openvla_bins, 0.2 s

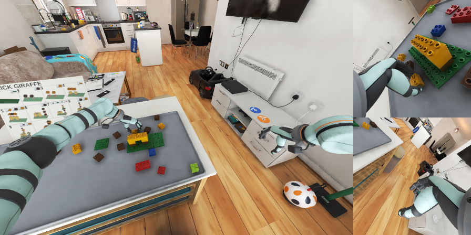R 357 103 467, -1 73 68, -10 -68 72, 55, tips 13 6 105, 18 73 106, 3 74 105. L -240 76 682, 0 73 68, -98 14 -15, 29, tips 12 -19 104, 18 -60 106, 4 -61 106. Base. Head 0 31. Camera 552, 0 -73 -68

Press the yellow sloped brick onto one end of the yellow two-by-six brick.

128 128 128 128 128 128 174 128 128 128 128 128 128 128 128 128 127 119 119 130 112 113 85 128 129 128 128 127 128 128 128 127 128 128 128 128 128
